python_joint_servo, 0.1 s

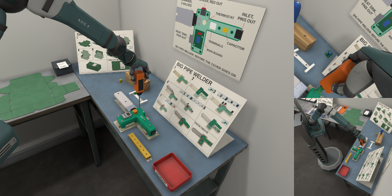R joints 38 38 94 10 2, 577 -386 1034, 3 0 -100, 77 -63 2, 36, tips 15 21 124, 20 74 125, 4 70 125. Torso joints 720. Base. Camera -181 -584 1520, 78 16 -61, 21 -98 1
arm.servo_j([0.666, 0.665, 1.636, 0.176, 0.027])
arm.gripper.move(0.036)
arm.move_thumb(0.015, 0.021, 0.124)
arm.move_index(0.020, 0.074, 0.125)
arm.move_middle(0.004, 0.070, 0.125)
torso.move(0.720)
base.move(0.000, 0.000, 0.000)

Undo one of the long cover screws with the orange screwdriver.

arm.servo_j([0.667, 0.659, 1.635, 0.188, 0.026])
arm.gripper.move(0.022)
arm.move_thumb(0.018, 0.055, 0.112)
arm.move_index(0.020, 0.052, 0.119)
arm.move_middle(0.004, 0.056, 0.120)
